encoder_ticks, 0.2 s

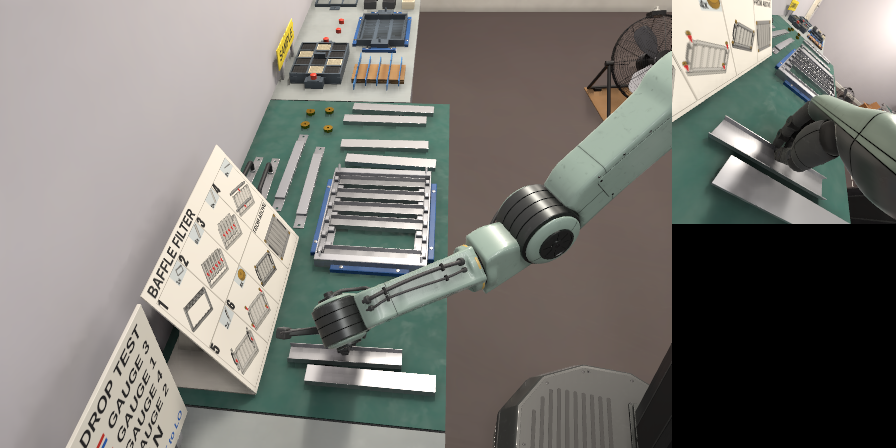R joints -36 42 42 -33 -101 117, 631 251 24, 0 0 -100, 12 -99 0, 0, tips 20 49 148, 31 65 150, 8 66 149, -13 49 72. Torso joints 711. Base. Camera 406 908 976, 24 -70 -67, -96 -27 -6
1642,2526,2521,1677,897,3381,0,20,49,148,31,65,150,8,66,149,-13,49,72,711,0,0,2048

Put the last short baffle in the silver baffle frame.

1651,2500,2614,1666,846,3335,0,20,57,146,30,61,148,8,62,147,-13,50,69,711,0,0,2048
